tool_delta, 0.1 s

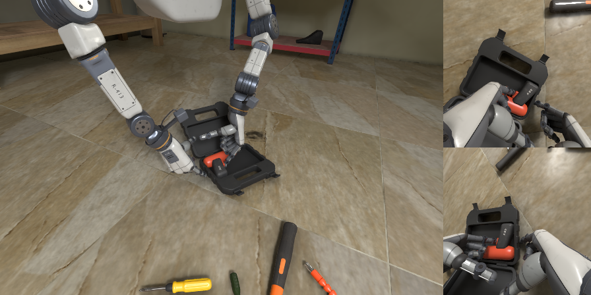R -60 438 572, 43 49 75, 32 70 -64, 71, tips 15 -12 123, 14 104 124, 6 44 75, -10 40 66, -22 39 59. L -12 422 584, -79 56 -24, -59 -81 7, 73, tips 15 12 123, 16 -108 123, 6 -44 74, -10 -40 66, -21 -39 60. Camera 490, 1 57 82, 100 -2 0

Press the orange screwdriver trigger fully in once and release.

R508494509505501497485t500500500i508487504m500500500r500500500l500500500 L505512509495501503483t500500500i505523506m500500500r500500500l500500500
